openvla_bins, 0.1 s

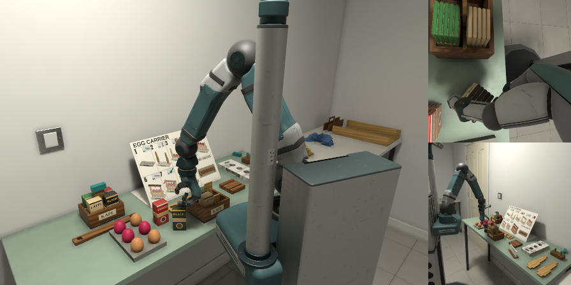R -126 229 1046, -60 74 29, 80 58 18, 4, tips 69 22 113, 21 43 118, 5 40 64. Base. Camera 692, 0 -94 -34

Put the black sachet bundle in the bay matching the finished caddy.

126 130 127 128 133 130 11 128 128 128 128 128 128 128 128 128 128 128 128
